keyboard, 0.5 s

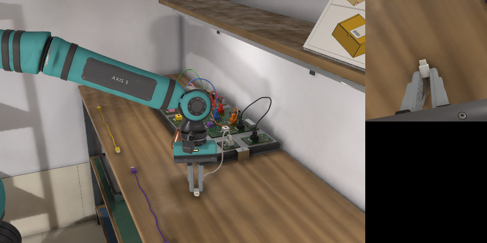R 31 590 881, 3 97 -22, -100 3 -4, 13. Base. Camera 616, 0 41 91, 100 1 0

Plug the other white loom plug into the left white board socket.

> d35 r51 w99 i10 e13 l19 x13
